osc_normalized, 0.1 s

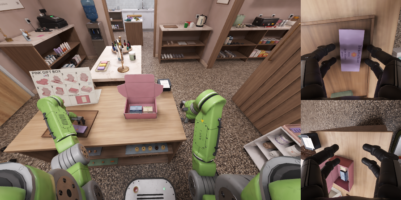R 460 -213 174, 47 0 -88, -88 -1 -47, 52, tips 19 -34 147, 18 34 146, -18 34 146, -18 -35 147. L 449 491 26, 0 0 -100, -99 14 0, 70, tips 18 43 147, 18 -43 146, -18 -43 147, -18 43 146. Base. Camera 112 -1 659, 69 -1 -73, -2 -100 0

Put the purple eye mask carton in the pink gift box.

[0.000, 0.000, 0.000, 0.000, 0.000, 0.000, 0.17, 0.000, 0.000, 0.000, 0.000, 0.000, 0.000, 0.000, 0.000, 0.000, 0.000, 0.000, 0.000, 0.000, 0.000, 0.000, 0.000, 0.000, 0.000, 0.05, 0.000, 0.000, 0.000, 0.000, 0.000, 0.000, 0.000, 0.000, 0.000, 0.000, 0.000, 0.000, 0.000, 0.000, 0.000]
